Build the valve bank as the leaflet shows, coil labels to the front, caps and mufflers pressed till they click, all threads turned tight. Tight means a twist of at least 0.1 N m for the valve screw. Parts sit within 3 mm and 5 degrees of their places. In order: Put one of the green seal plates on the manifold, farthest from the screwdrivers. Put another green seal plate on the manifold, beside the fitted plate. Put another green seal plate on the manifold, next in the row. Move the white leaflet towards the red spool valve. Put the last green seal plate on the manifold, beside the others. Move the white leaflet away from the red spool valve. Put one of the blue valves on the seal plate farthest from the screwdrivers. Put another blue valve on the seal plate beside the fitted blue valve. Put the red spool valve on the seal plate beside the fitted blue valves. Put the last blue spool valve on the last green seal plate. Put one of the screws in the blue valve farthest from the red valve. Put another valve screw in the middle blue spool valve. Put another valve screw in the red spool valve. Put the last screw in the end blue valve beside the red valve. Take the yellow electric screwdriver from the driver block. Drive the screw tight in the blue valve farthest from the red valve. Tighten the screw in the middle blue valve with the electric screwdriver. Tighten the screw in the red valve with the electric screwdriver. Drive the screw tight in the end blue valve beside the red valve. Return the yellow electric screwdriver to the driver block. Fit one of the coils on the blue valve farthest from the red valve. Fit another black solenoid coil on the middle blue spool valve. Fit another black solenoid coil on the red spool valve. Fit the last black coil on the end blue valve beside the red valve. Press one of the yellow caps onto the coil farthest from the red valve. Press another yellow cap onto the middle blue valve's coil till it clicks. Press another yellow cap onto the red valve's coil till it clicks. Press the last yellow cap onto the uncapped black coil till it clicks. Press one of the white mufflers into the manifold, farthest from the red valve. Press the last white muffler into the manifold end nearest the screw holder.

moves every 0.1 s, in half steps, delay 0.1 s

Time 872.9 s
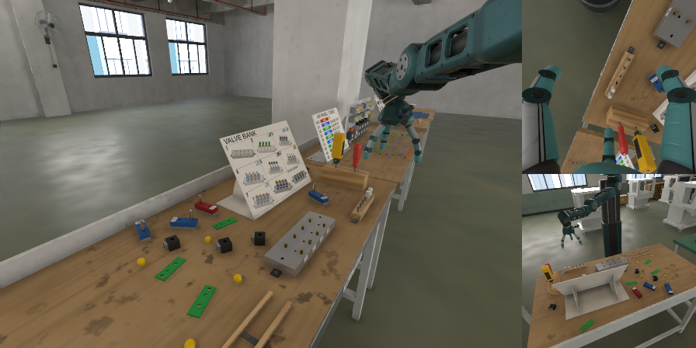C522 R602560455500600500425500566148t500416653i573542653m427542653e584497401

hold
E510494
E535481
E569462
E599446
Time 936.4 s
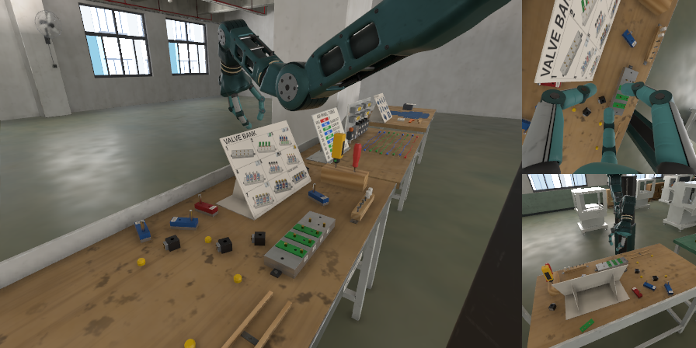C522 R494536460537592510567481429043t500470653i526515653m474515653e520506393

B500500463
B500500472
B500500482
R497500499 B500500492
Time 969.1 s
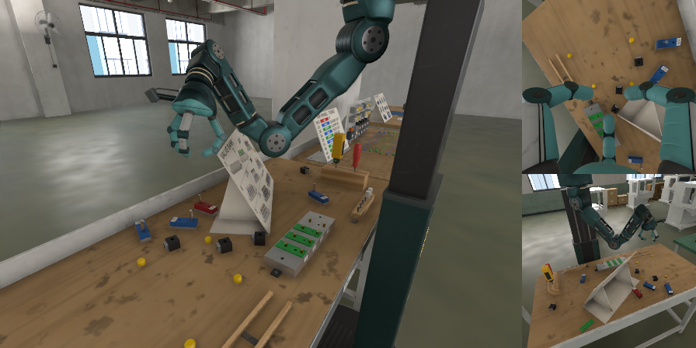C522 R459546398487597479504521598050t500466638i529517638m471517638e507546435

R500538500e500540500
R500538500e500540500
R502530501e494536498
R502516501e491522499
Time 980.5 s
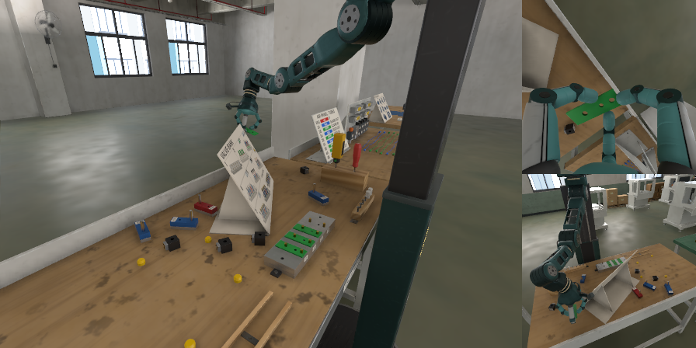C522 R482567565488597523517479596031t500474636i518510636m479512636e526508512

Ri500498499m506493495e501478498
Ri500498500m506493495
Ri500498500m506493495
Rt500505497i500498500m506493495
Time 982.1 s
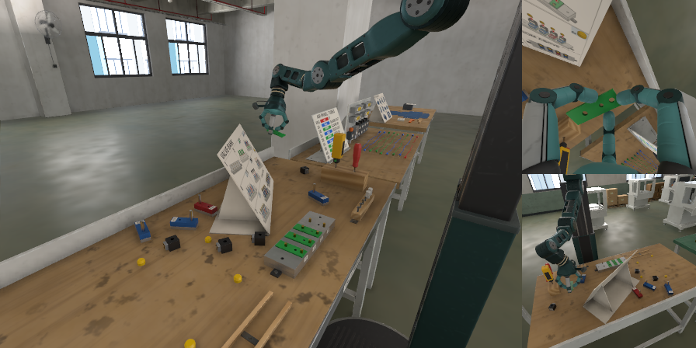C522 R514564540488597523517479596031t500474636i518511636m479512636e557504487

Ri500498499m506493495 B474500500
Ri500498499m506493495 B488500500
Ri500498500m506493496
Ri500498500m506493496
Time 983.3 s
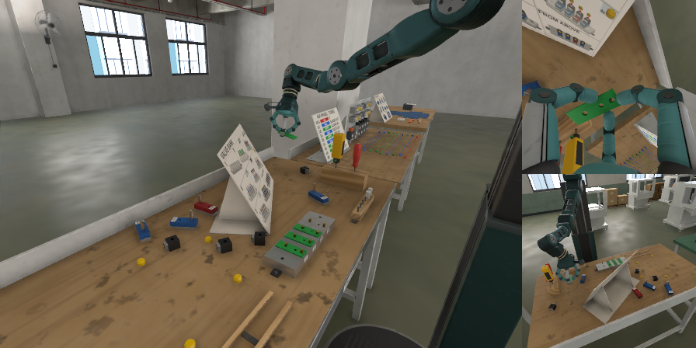C522 R523564533489597523517479596031t500474636i518511636m479512636e567504480

R501496498505502503500i501497500m506493496
R503492495512504508500i501497500m506493496
R505494489518506512500i501497500m506493496
R505496486526508518500i501497499m506493495
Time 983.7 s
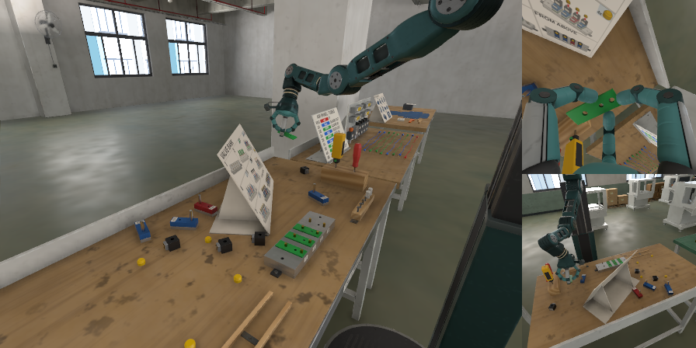C522 R523563533486595527519476595031t500474636i518511636m479512636e568509477

R505496479530504520500i501497499m506493495
R510494461536490518500i501497500m506493496
R514494444544478513500i501497500m506493496
R518496428553464505500i501497500m506493496
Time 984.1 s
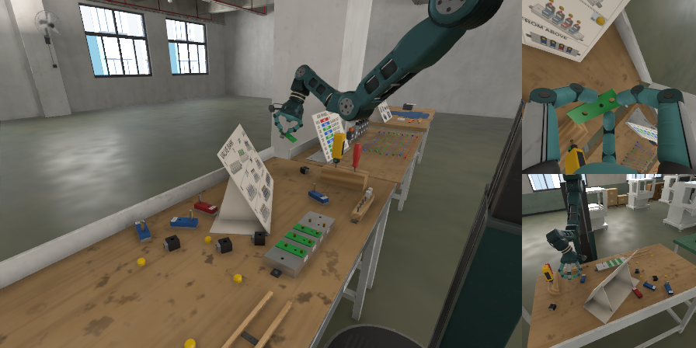C522 R524562528474584547524459588031t500474636i518511635m479512636e576528463

R521500413557446491500i501497500m506493495
R524504408560436476500i501497500m506493495
R521506413558432462500i501497500m506493495
R518508420553432451500i501497500m506493496
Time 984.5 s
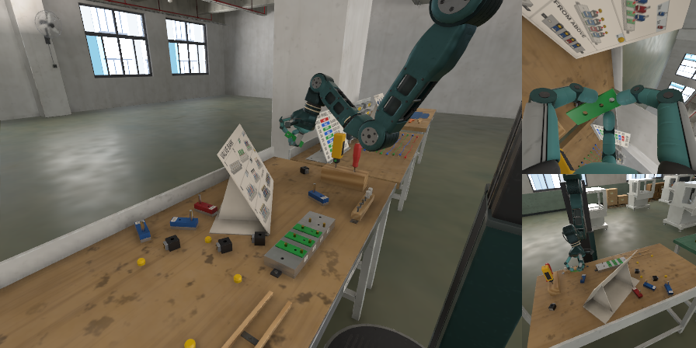C522 R529561511456563564491426567031t500474636i518511636m479512636e587544440

R516510426547434445500i501497500m506493496
R517510429542436442500i501497500m506493496
R516510431539436437500i501497499m506493495
R517512429534436433500i501497499m506493495
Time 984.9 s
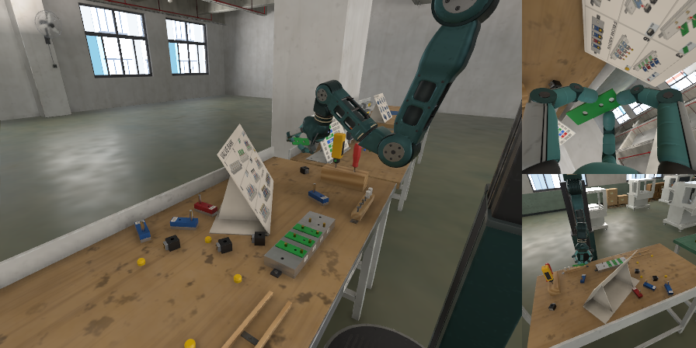C522 R532563494448559562438424520031t500474636i518510636m479512636e594549424

R516514426527438432500i501497500m506493496
R517518422523436431500i501497500m506493496
R517522415519434430500i501497500m506493496
R520526407514430434500i501497500m506493496
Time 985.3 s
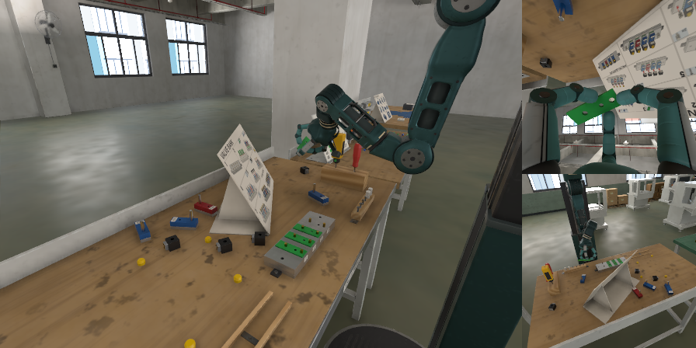C522 R536566478453572551412465469031t500474636i518510636m479512636e600550417

R523532402503430439500i501497500m506493496
R524542398495430443500i501497500m506493496
R524550398486430449500i501497499m506493495
R521558403480436452500i501497499m506493495
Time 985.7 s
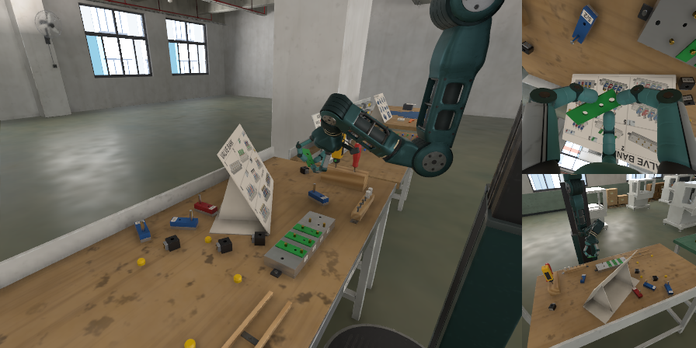C522 R541574456468589534433505426031t500474636i518510636m479512636e607550414

R518566410474442453500i501497499m506493495
R515578418473448457500i501497500m506493496
R511592430476456464500i501497500m506493495
R511592449482468473500i501497500m506493495
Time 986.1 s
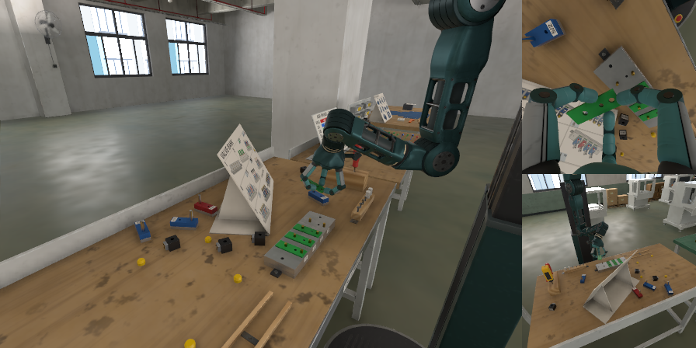C522 R546588436492599509475507403031t500474636i518511635m479512636e610550414

R506576473490482486500i501497500m506493496
R502554489i501497500m506493496
R501534498i501497500m506493496
R500518500499500502500i501497500m506493495
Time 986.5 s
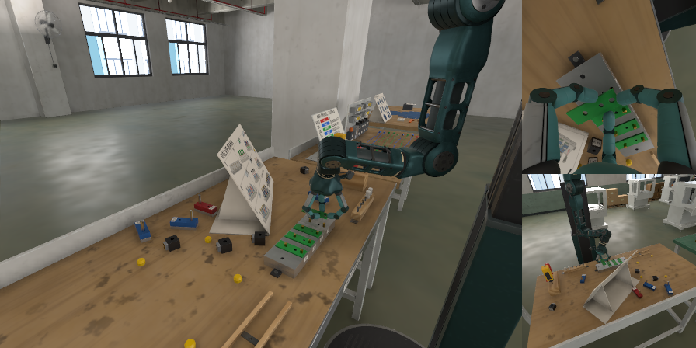C522 R548605428504600501491501400031t500473636i518511636m479512636e610550414

R500508500i501497500m506493495
Ri501497500m506493495
Ri501497500m506493496
Ri501497500m506493496
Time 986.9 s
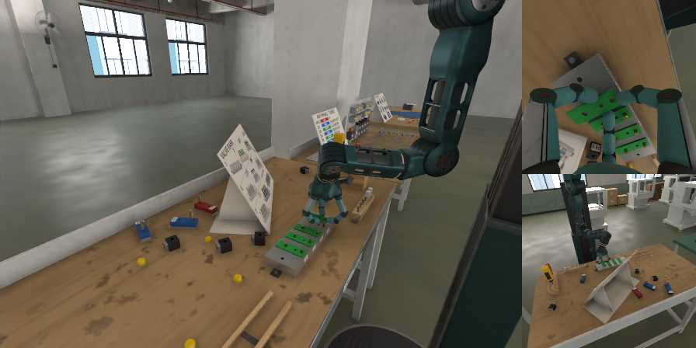C522 R548608428504600500491501400031t500473636i518511636m479512636e610550415

Ri501497499m506493495
Ri501497499m506493495
Ri501497499m506493495
Ri501497500m506493496
Ri501497500m506493495
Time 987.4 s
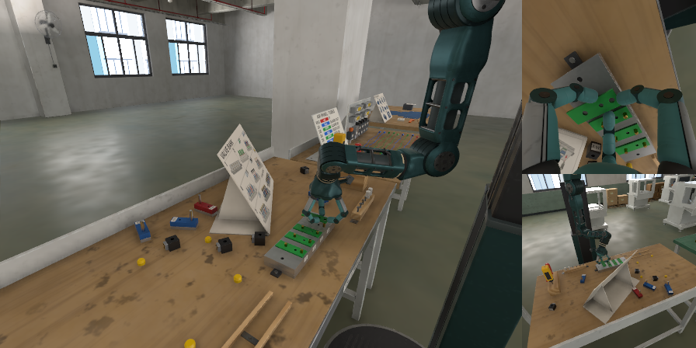C522 R548608428504600500491501400031t500473636i518511635m479512636e610550415

Ri501497500m506493495
Ri501497500m506493496
R498502499503500499500i501497500m506493496
R498504499i501497500m506493496
R498508499i501497500m506493495
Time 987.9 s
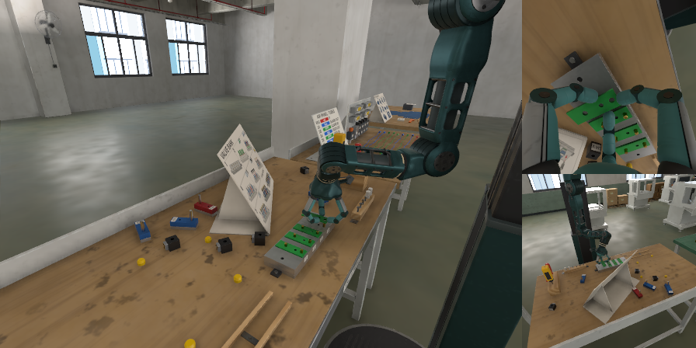C522 R548608428504600501491501400031t500473636i518511636m479512636e610550415

R500510500i501497500m506493495
R500510500i501497500m506493496
R500510500i501497499m506493495
R500510500i501497499m506493495
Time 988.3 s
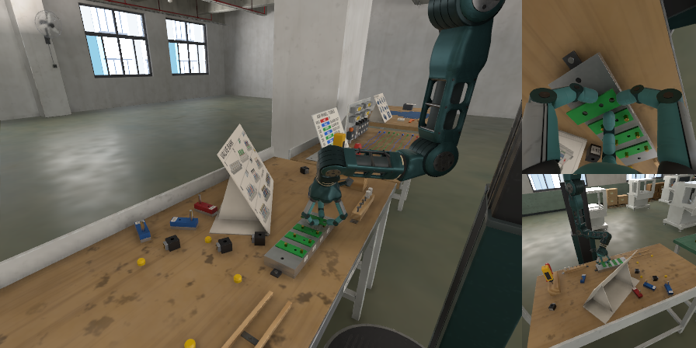C522 R548610428504600502491502400031t500473636i518511636m479512636e610550415

R500510500i501497499m506493495
R500510500i501497500m506493496
R500508500i501497500m506493495
R500504500i501497500m506493495
